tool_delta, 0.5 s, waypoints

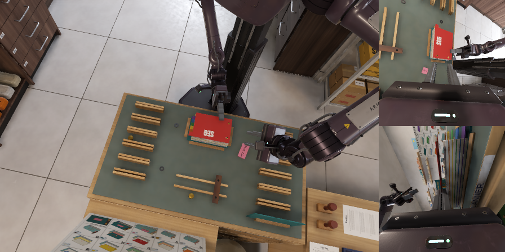R 183 929 449, 2 0 -100, 0 100 0, 0. L 247 783 305, -39 79 47, 18 -43 88, 26. Base. Camera 988, 5 91 40, 100 -6 0

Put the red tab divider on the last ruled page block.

R500500500500500500499 L419354390540503522500 B500500500
